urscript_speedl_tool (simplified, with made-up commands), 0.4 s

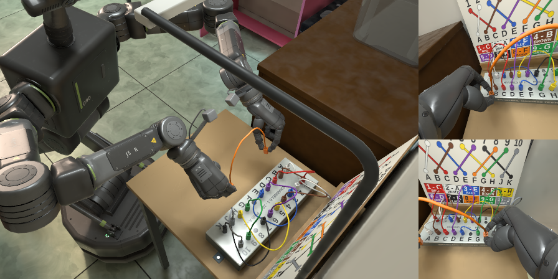R 53 743 435, 46 85 24, 46 0 -89, 0, tips 8 35 123, 16 56 125, 6 45 63, -10 43 56, -22 42 51. L 160 754 567, -3 95 -33, -94 9 33, 1, tips 15 -36 124, 16 -58 125, 7 -45 63, -10 -43 56, -22 -41 51. Base. Camera 900, 0 79 62, 100 0 0

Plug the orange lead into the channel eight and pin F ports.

right: speedl(in_tool([0.034, 0.088, -0.003, -0.04, 0.00, 0.08]), a=5)
right: rq_move(255)
right: set_thumb([0.000, 0.000, 0.000])
right: set_index([0.000, 0.000, 0.000])
right: set_middle([0.000, 0.000, 0.000])
right: set_ring([0.000, 0.000, 0.000])
right: set_little([0.000, 0.000, 0.000])
left: speedl(in_tool([0.062, -0.019, -0.023, -0.03, 0.44, -0.35]), a=5)
left: rq_move(255)
left: set_thumb([0.000, 0.000, 0.000])
left: set_index([0.000, 0.000, 0.000])
left: set_middle([0.000, 0.000, 0.000])
left: set_ring([0.000, 0.000, 0.000])
left: set_little([0.000, 0.000, 0.000])
set_base([0.000, 0.000, 0.000])
